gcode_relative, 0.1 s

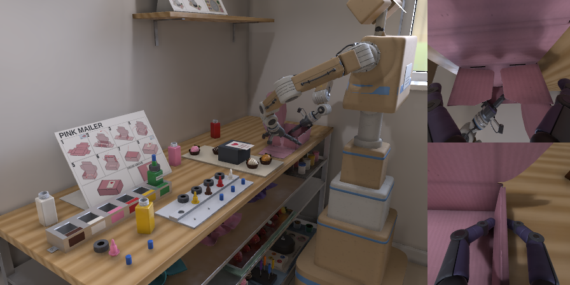R 442 -104 29, 75 2 -66, 3 -100 0, 11, tips 0 -14 144, 0 14 145. L 399 117 36, 0 -71 -70, 100 0 0, 126, tips 0 101 126, 0 -102 129. Base. Camera -286 1677 578, 56 -77 -31, -81 -58 -1

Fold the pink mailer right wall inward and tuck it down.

T1 G91 G1 X0.0 Y0.0 Z0.0 A0.0 B0.0 C0.0 S0.1
T1 M100 (index) 0.0 -1.1 -0.1
T2 G91 G1 X-0.2 Y-2.9 Z-0.6
